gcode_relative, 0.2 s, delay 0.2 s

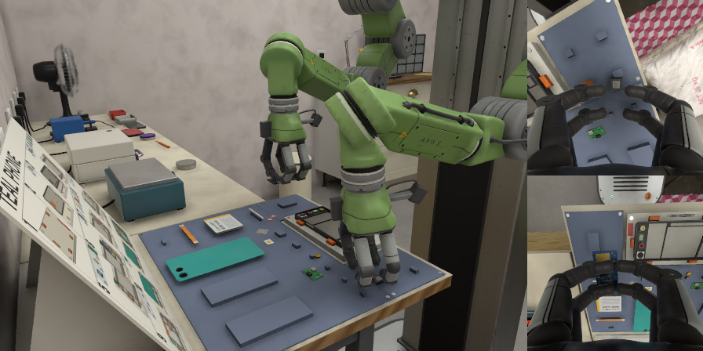R 379 -108 79, 0 0 -100, -2 100 0, 0, tips 18 -8 131, 18 8 131, -18 9 131, -18 -8 131. L 406 176 16, -10 2 -99, 42 91 -2, 22, tips 18 19 131, 18 -19 131, -18 -19 131, -18 19 130. Base. Camera 788 562 359, -45 -84 -32, -88 48 -4

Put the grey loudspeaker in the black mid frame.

T1 G91 G1 X0.0 Y0.0 Z0.0 A0.0 B0.0 C0.0 S0.0
T2 G91 G1 X0.5 Y-0.1 Z-0.9 A0.0 B0.0 C0.0 S10.9
T2 M100 (thumb) 0.0 -2.0 0.0
T2 M100 (index) 0.0 2.0 0.0
T2 M100 (middle) 0.0 2.0 0.0
T2 M100 (ring) 0.0 -3.0 0.0
